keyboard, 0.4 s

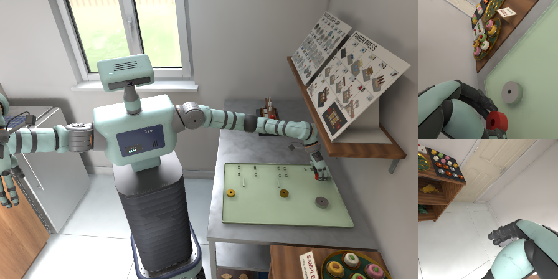R -485 436 452, 0 100 0, 37 0 -93, 81, tips 13 -10 103, 18 89 104, 3 90 105. L 437 779 825, 24 97 7, -26 0 97, 22, tips 13 -21 104, 21 -55 106, 5 -56 105. Base. Camera 874, -2 57 82, 100 4 0

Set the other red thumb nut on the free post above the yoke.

L> a59 r58 w7 x15 thumb 0 4 2 index 0 -1 1 middle 0 -1 0
